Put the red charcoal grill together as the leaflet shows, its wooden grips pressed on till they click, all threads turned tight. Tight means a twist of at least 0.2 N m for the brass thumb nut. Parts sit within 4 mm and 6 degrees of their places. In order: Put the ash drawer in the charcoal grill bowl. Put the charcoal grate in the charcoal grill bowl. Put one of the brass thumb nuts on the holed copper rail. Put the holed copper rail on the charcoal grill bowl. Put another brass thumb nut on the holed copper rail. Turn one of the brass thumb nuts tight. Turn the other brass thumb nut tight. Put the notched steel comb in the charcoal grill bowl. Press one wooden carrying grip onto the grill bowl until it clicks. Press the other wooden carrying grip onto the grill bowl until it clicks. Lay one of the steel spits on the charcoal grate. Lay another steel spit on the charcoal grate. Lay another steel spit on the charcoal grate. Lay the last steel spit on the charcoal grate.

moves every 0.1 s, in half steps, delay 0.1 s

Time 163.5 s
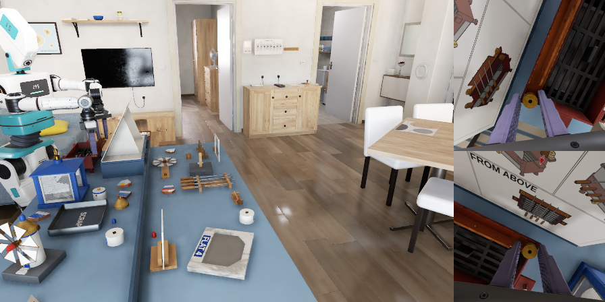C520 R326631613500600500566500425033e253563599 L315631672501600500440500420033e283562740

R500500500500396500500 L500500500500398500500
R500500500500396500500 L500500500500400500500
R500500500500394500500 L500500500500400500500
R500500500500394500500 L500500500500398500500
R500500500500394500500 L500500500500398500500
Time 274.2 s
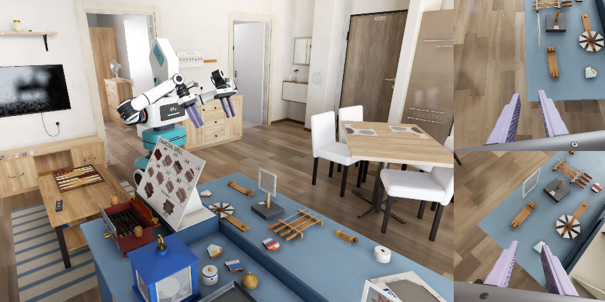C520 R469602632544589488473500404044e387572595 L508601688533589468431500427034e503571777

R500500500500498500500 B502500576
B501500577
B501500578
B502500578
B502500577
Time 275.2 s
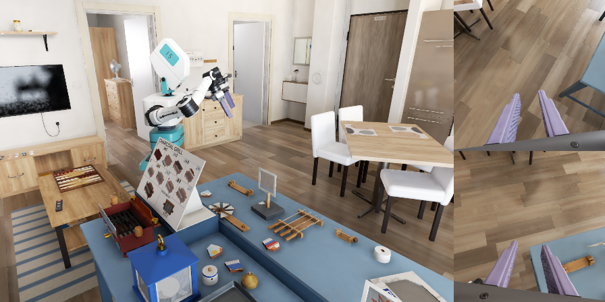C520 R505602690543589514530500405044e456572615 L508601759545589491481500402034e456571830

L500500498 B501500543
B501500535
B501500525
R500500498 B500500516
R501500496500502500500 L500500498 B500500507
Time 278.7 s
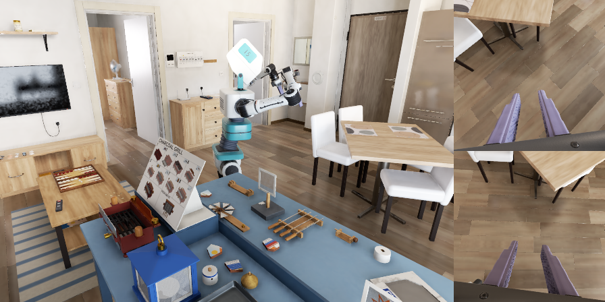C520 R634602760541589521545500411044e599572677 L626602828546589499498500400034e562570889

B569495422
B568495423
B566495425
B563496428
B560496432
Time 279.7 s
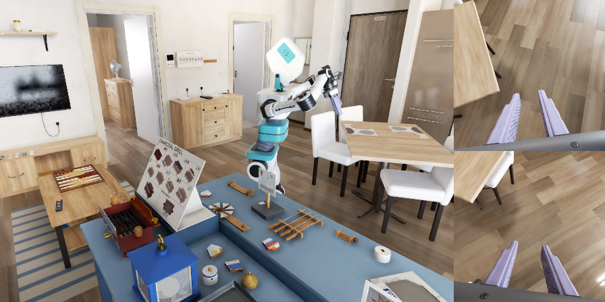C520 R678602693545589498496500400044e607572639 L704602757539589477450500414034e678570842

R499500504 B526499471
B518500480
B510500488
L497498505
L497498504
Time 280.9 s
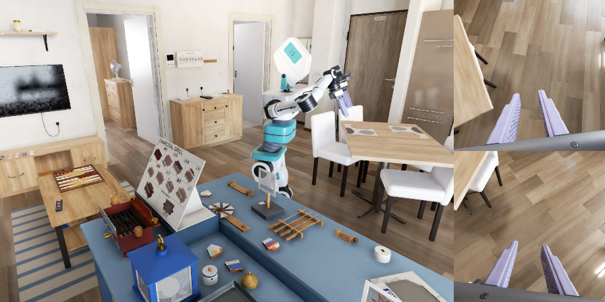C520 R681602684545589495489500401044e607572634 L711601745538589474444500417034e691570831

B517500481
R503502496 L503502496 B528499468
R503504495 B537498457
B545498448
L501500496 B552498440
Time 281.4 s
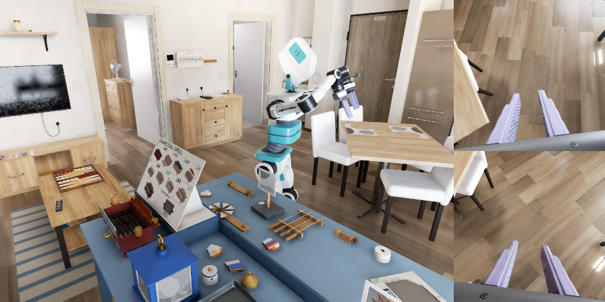C520 R683601670545589491480500402044e605572627 L719601728535589471436500423034e708570816

R500500498 B558497433
B563496429
B565495426
L498500498 B565495425
R498500500 B564495425
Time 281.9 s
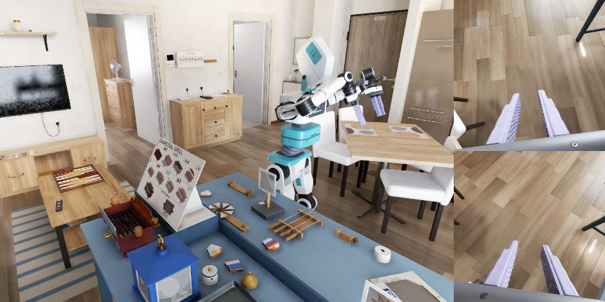C520 R685602629541589480455500411044e598572608 L734602676526589463419500442034e746570764

B561496428
B557496434
B551497441
B544498449
L499498504 B536499459
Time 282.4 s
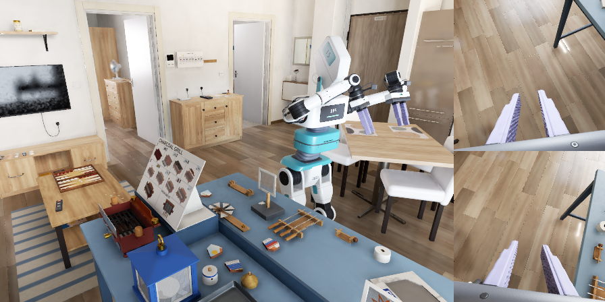C520 R675602588534589470433500426044e585572592 L735602621516589457406500466034e769570702

B527499470
R502498502 B516499481
B506500491
R501498504 L501498506 B503500493
B507500486
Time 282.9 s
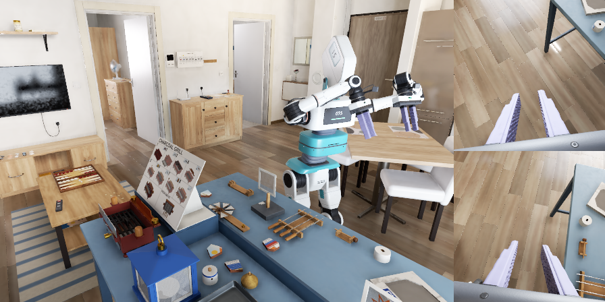C520 R668602574530589466426500433044e579572586 L731601600511589456403500476034e774570677

B513500475
L498502491 B519500463
R498502498 B524499453
R498500500 B528499445
B532498439
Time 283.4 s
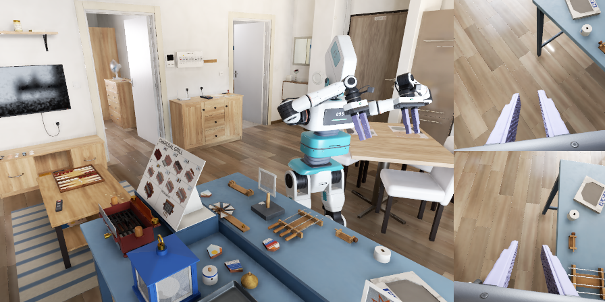C520 R655602563526589462417500444044e567572587 L721601581505589454401500489034e773570647

R498500500 B535498433
B536498428
L498500500 B537497425
B538497423
B539497423
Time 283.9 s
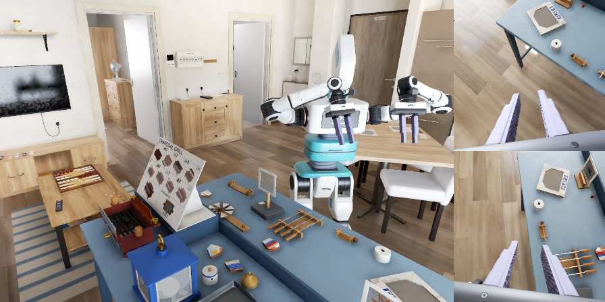C520 R628601548516589457406500465044e550572592 L696601548494589455401500513034e765570605

B538498425
B536498429
R500500502 B533498434
B530498440
B527498447
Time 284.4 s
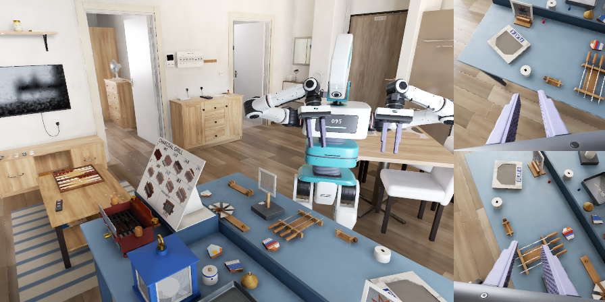C520 R593602539503589455400500493044e530572603 L658602520482589458409500540034e740570555

B522499456
R502500500 B517499465
B512500475
R502498500 B507500486
R502498498 L504500501
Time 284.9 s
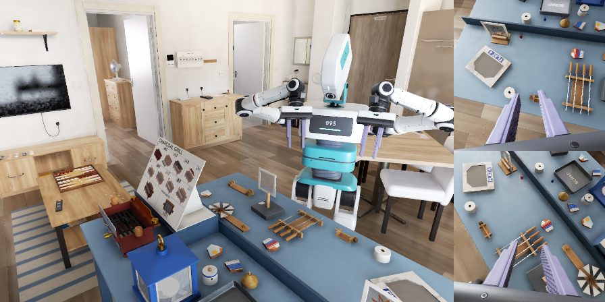C520 R572602538496589455400500509044e521572611 L634601509475589462416500554034e720570531

hold
hold
hold
hold
R496510497502490502500 L482520498502502500500
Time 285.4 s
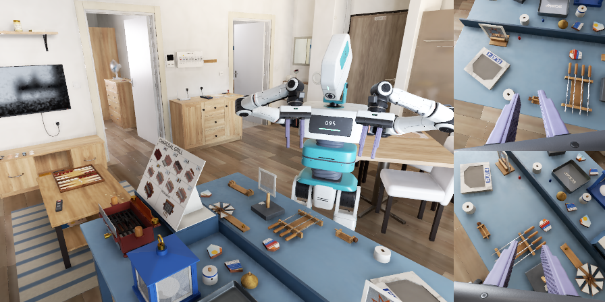C520 R572601538496589455400500510044e521572612 L633601509475589462417500555034e720570530

R493522496501480504497 L464544497506506501497
R487532493503472507500 L448564496510510500500
R487538493505468507500 L438574496510512500500
R487540493504466509500 L434580495510512502500
R487540493502464509500 L434580495510512502500
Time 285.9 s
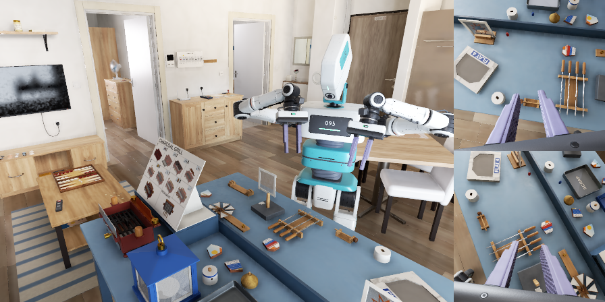C520 R569609537501590457401495486041e518578614 L621617508472591471421496561032e710578525

R487540493502464509500 L434578495512510502500
R487540493504464509497 L434580495512510502496
R487540493504464509500 L434580495509512504500
R487540495503464507500 L434580495509512504500
R485540495503464507500 L433578497510512502500e448538496
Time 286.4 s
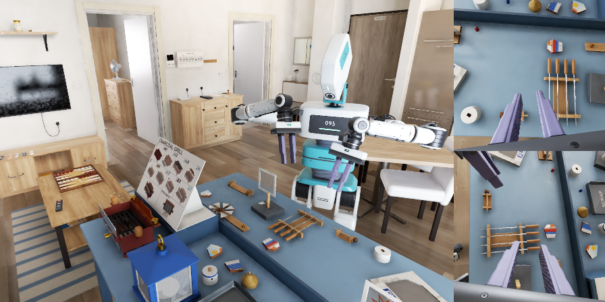C520 R566619535507592461411488456038e516584615 L604637507469593483428488568027e699587521

R485540495502464509497 L433578497510512502497e443536499
R487540493502464509500 L434578495510512502500
R487540493500464508500 L434578495512510502500
R487540493501464506500 L434578495512510502500
R485540493501464506497 L438574496510512502497
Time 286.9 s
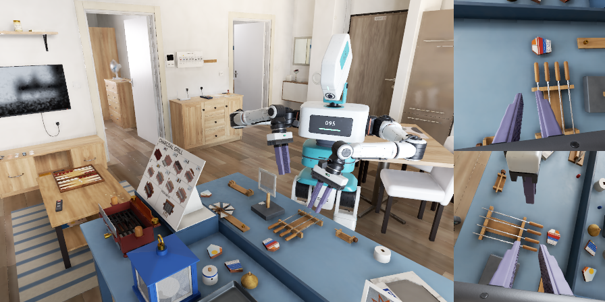C520 R562631533513593466433484428035e514591616 L586659506467594497436480574024e682598522

R487540493501464506500 L452560496506510501500
R487540495499464506500 L466540497504506503500
R487538495499462506500 L482520498
R487538495499462506497
R487540493499464504500
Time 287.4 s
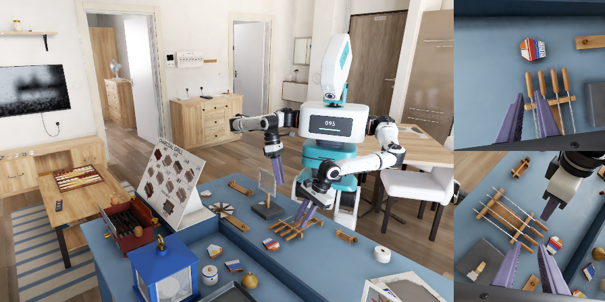C520 R558643531520594473467481408029e514597616 L574673505466594505442474577021e668606526

R485540493497464504500
R487540493497462504500
R487538493497462504497
R487538493497464504500
R487540495498464502500
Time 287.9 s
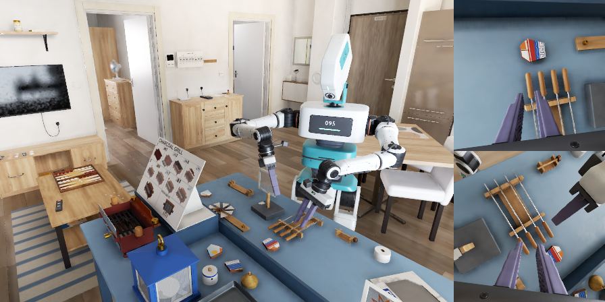C520 R554654530525594479502478402026e515602614 L574673505465594505441474577021e668606526

R487540495496464501500
R485538495495464503500
R485538495497462504500
R485540495498462502496
R487540493496464501500
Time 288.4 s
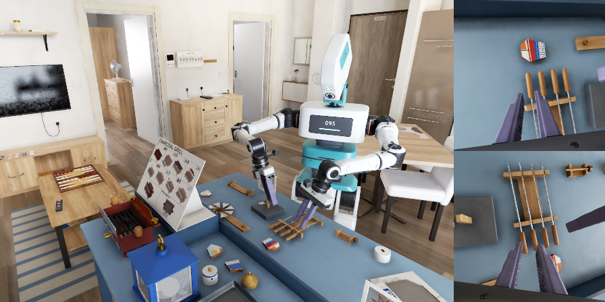C520 R550664528530594486533476409026e517606612 L574673505465594505441474577021e668606526

R487538495496466501500
R489530496498472502500
R492522498498480502500
R496510499500490502500
hold
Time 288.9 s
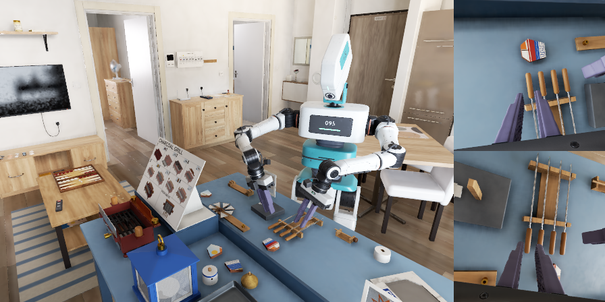C520 R547673527533594492558474423022e520610608 L574673505465594505441474577021e668606526

hold
hold
L492522500
L483544503
L476562505
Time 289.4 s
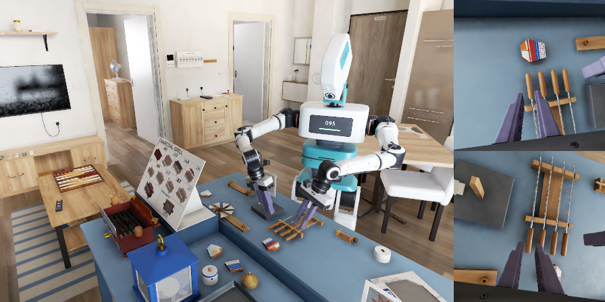C520 R547673527532594493558474423022e521610607 L573677505465594505442474577021e666609527

L475566505500498500500
L480556506
L487538504
L494518499
hold
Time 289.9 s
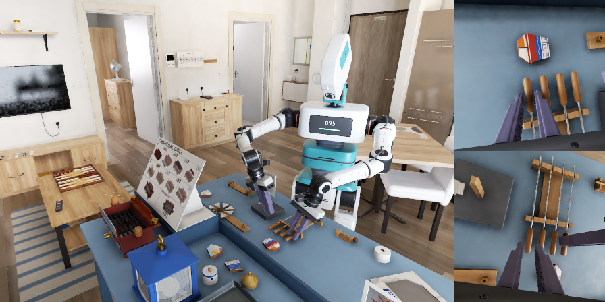C520 R547673527532594493558474423022e521610607 L567691506466594505441474576021e659615532

hold
L500500500
L500500500500500500479
hold
hold
hold
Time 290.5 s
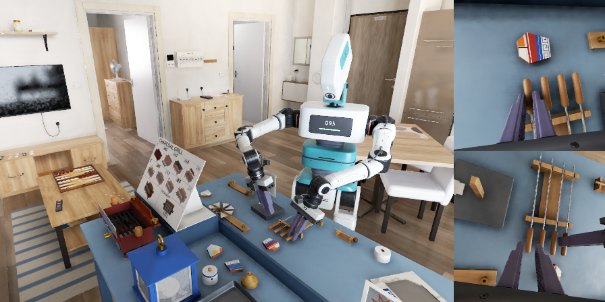C520 R547673527532594493558474423022e521610607 L567691506465594505441474576013e659615532

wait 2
R509522498
R517546495498498500500
R525562497
R525566497
R521556496
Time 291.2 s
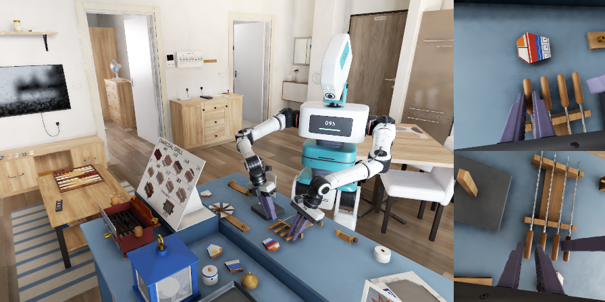C520 R550682526532594492559474424022e522614606 L567691506465594505441474576013e659615532

R515540497
R507520497
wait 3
R500500500500500500478
hold
hold
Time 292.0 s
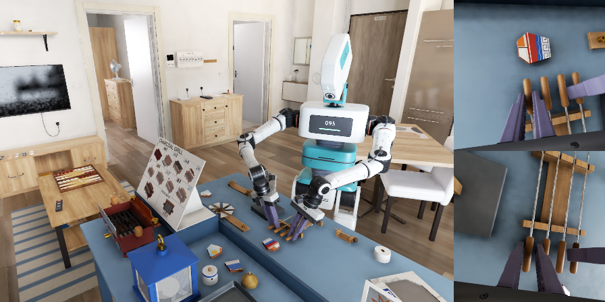C520 R554691526532594492559474424022e524618605 L567691506465594505441474576013e659615532

hold
hold
hold
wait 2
R500474500 L500474500
R500444500 L500446500
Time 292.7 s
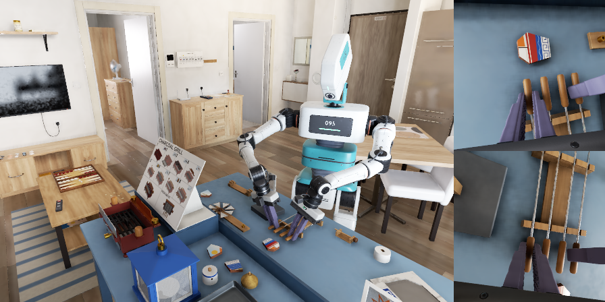C520 R554690526532594493559474424013e524618605 L567690506466594505441474576013e659615532

R500418502502506500500 L506420501
R501408504502514500500e482456509 L514404501498498500500
R503416507502524500500e478456518 L531402500496494499500
R502434511502532498500 L548408504494492499500
R502446511505536497500 L558414504492492498500
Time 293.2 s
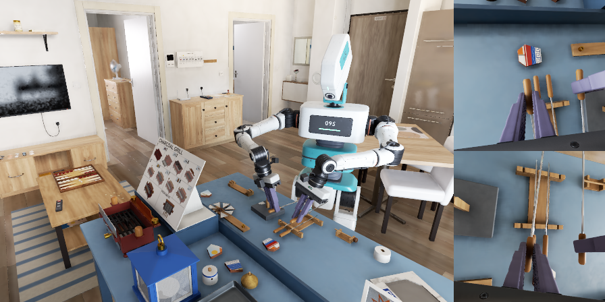C520 R554669527530595489548475416013e520608608 L572667506465594501438476575013e666604526

R502452509504536499500 L561416502492492498500
R502454509502536498500 L563416502493490496500
R500454508502536498500 L563414502493490496500
R500454508504536499500 L560414504492490498500
R500456508504536499500 L560416504492490498500
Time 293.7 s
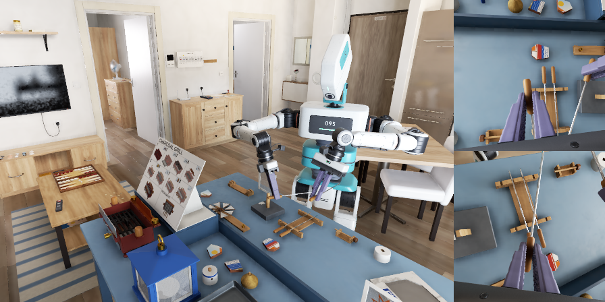C520 R554655529526595481515477404013e516602613 L589642507467594489431484571013e684591522

R502456509502536498500 L563416502492492498500
R502454511502536498500 L561414502492492498500
R500454510502536498500 L561414502493490496500
R500456510503536496500 L560414504493490496500e540450514
R500454510503536496500 L563414502492490498500
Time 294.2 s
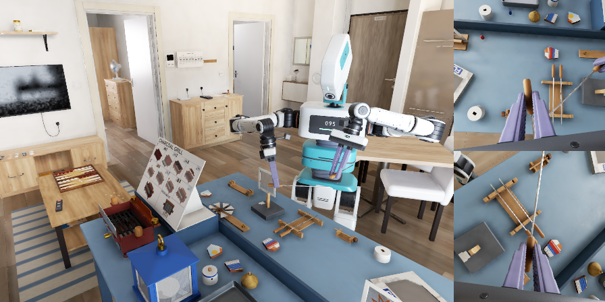C520 R554643532519595476481479404013e514597616 L606619508469593479425490565013e698579523

R502454511501534496500 L563414502492490498500
R502454511501534496500 L563416502490490498500
R500454510501536496500 L561416502490490498500
R500454510501536496500 L560414504492490498500
R500454508499536496500 L559418502493490496500
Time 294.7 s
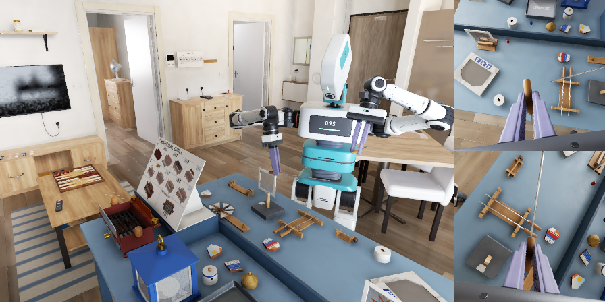C520 R555628535513595470446482418013e513589618 L626592509473590467418497558013e711566529

R502454509499536494500 L547436501493492496500e524460525
R502454511499536494500 L530456502494496499500e524464525
R502454511499536494500 L516476501498498500500e513480515
R500454510497536493500
R500456508497534493500
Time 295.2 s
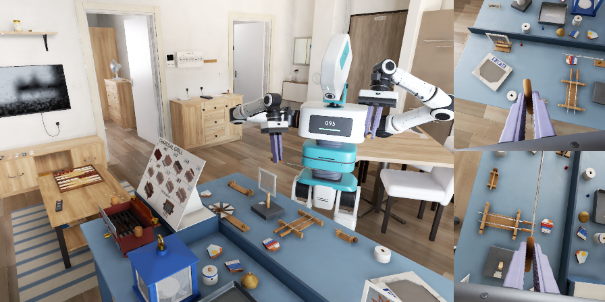C520 R555616538507594465420484442013e514583620 L633582509475589462416500555013e715559534

R500454508497534493500
R502454511497536493500
R502454511495536493500
R500454510495534495500
R500454510495534493500
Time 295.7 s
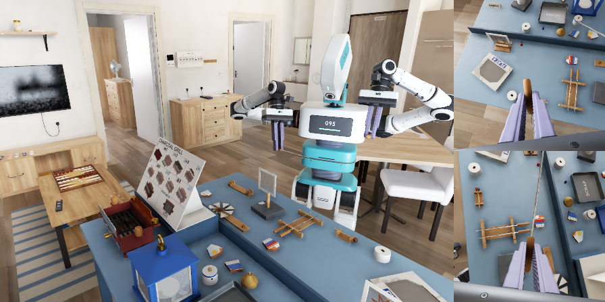C520 R555604540501592461405488470013e515578620 L633582509475589462416500555013e715559534

R500454510495536493500
R500454510493536493500
R500454510493534493500e509468504
R502454511495534493500e513458509
R502454511495534493500e516450513
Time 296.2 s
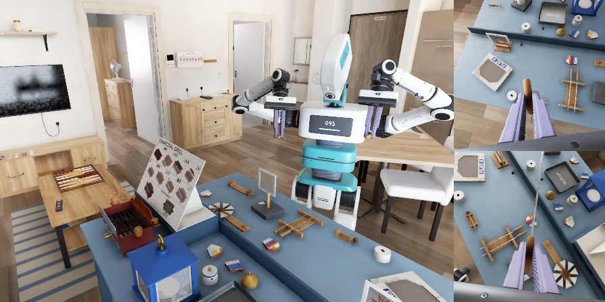C520 R555591543493590457400494504013e517570620 L633582509475589462416500555013e715559534

R500458510495532493500e515452517
R500466508495526495500e514464513
R499476506496520497500e511474508
R499488504498510498500
hold
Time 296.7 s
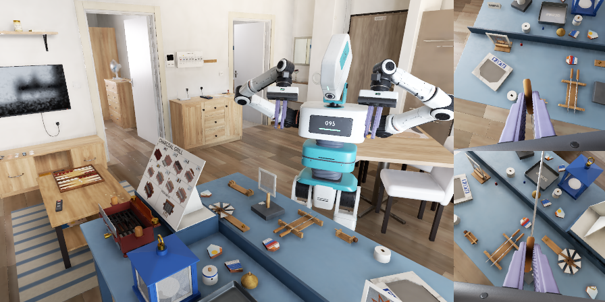C520 R555582546486589457404500529013e521559624 L633582509475589462416500555013e715559534

R500500500
hold
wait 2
B499500502
B496500506
B491500513
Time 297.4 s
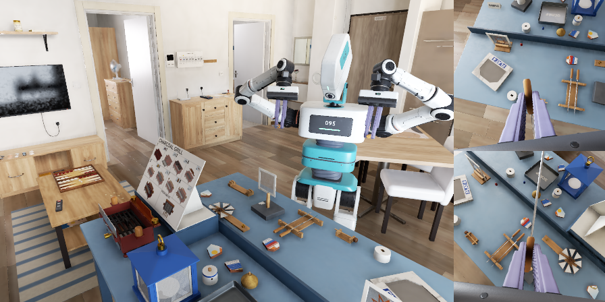C520 R555582546487589457404500529013e521559624 L633582509476589462416500554013e715559534

B487500520
B483500526
R502498500 L502498500 B479499532
L502500500 B475499539
R502498500 B471499545
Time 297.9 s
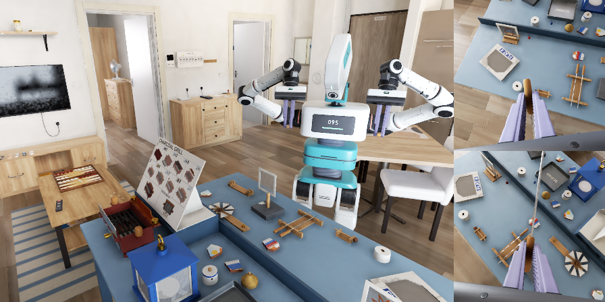C520 R568582546491589456402500519013e527559619 L650582517479589460411500546013e731559553

L504498503 B468499550
B464498555
B461497560
L500500502 B459497565
L500500502500498500500 B456497569
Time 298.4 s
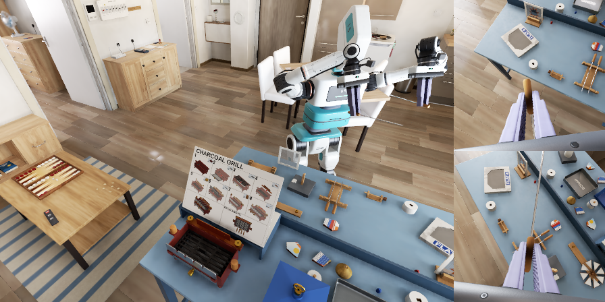C538 R640635485516589458407500464013e565612526 L724635505504589455400500492013e773612575

B454497572
B452497575
L499498502 B450497577
R500500500 B449496579
B448496581
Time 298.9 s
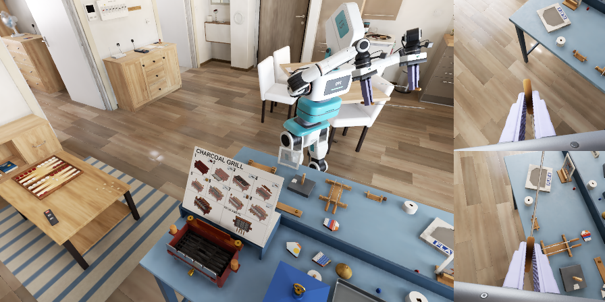C538 R667635511527589464421500439013e583612529 L742635553516589458407500463013e770612634

B447496582
B447496583
B448496582
B448496581
B449496580
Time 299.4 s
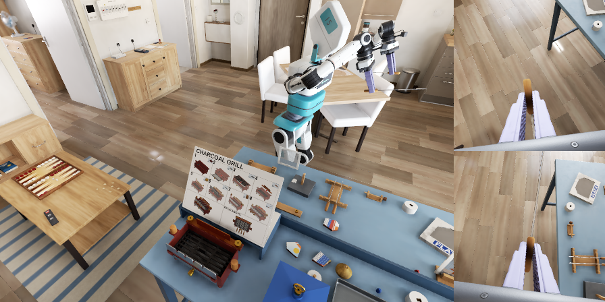C538 R687635547537589474444500417013e602612537 L745635611529589465423500436013e745612696

B450496578
B451497576
B453497573
B456497569
B458497565
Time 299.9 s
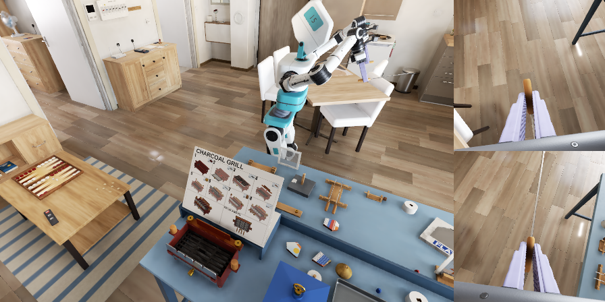C538 R694635585543589487471500404013e616612551 L730635663538589475446500416013e706612745

B461498561
B464498557
L501500498 B467498552
R499500497 B470499546
B474499540
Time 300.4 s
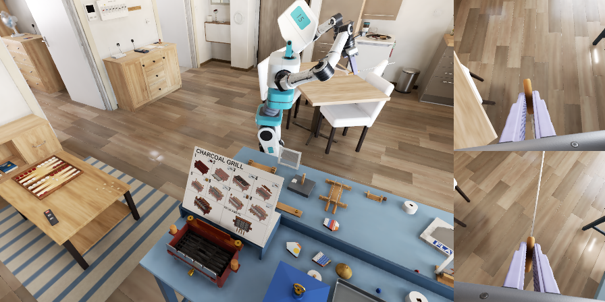C538 R691635615545589497494500400013e623612563 L709635699543589485467500406013e666612773

B479499534
B483500527
B487500521
L501500498 B490500515
R499500497 L502500497 B495500508
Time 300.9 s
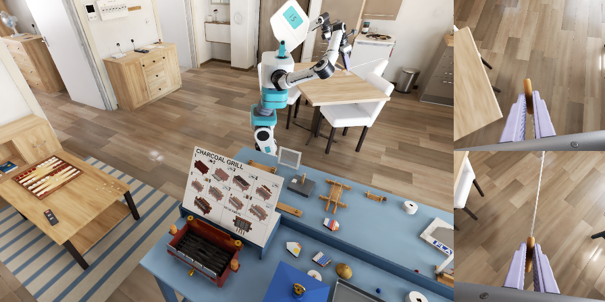C538 R687635630545589503506500400013e626612570 L694635716544589490479500402013e643612784

B497500503
B495500504
L500500500500502500500 B490500508
B483500514
B476500520
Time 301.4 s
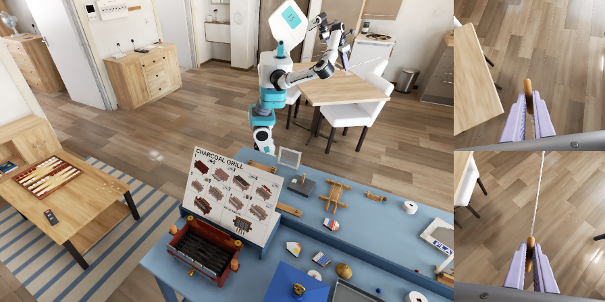C538 R686635633545589504509500400013e625612572 L691635719544589491481500402013e637612786

B471499525
R499498502 B466499529
L497500501 B460499533
B455499537
L496498502 B451498541
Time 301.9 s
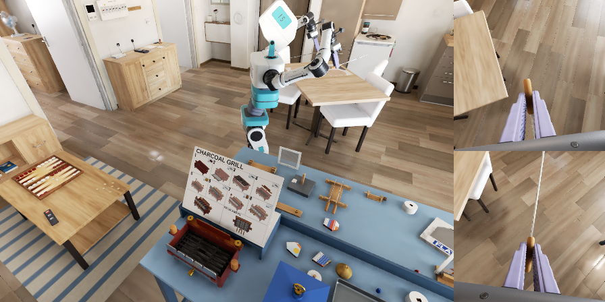C538 R673635645544589509519500402013e619612578 L669635731545589496490500400013e609612793

B447498544
R500500500 B443497547
B440497551
B437497554
B434497556
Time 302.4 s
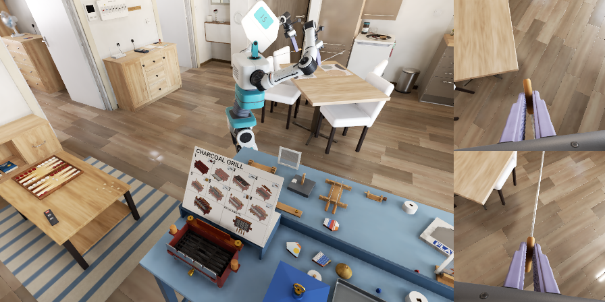C538 R647635663542589516536500407013e607612588 L628635747545589503508500400013e558612797

B432496557
L498498499502498501500 B430496558
B429496559
B429496560
B429496560
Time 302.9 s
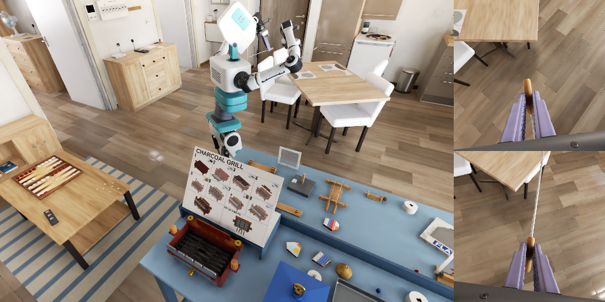C538 R607635680537589526558500418013e584612598 L568635757542589515533500406013e482612786

B429496560
B430496559
B432496558
B434497556
B436497554
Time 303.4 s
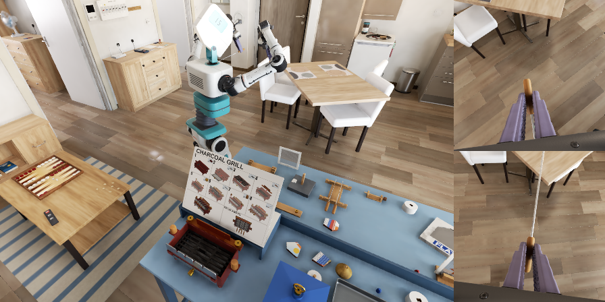C538 R571635686531589533573500432013e568612601 L517635753538589524552500415013e433612767

B438497551
L501500498 B442497549
B446498546
B450498542
B454498538
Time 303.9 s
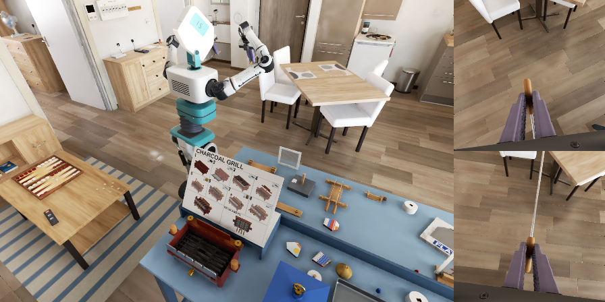C538 R537634685524589539585500448013e551612601 L470635740533589531568500426013e385612737

B459499534
B464499530
R502502501 B470499526
B476500521
B481500516
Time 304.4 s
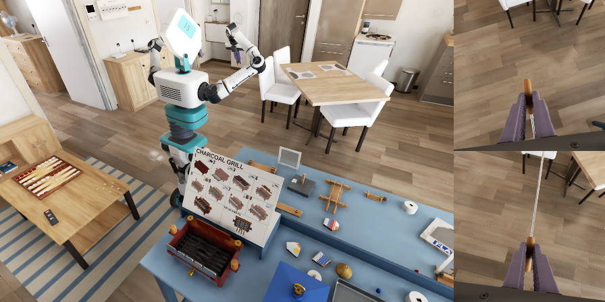C538 R515635680519589541591500459013e539612599 L442635727529589535577500436013e358612713

R502500501 L503502502 B487500511
R503500499 B493500506
hold
L502500501
hold
